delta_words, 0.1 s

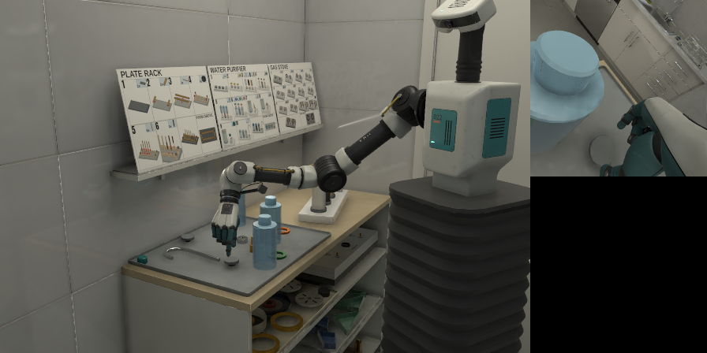R -105 590 1492, 1 100 1, -15 1 -99, 37, tips 15 11 124, 15 83 126, 6 44 74, -10 41 66, -22 38 59. Base. Camera 654, 0 24 97, 100 0 0

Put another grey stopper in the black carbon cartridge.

R down 6 near 2 tipaway 0 close 1t500500500i500501500m500500500r500500499l500500500 B500500500
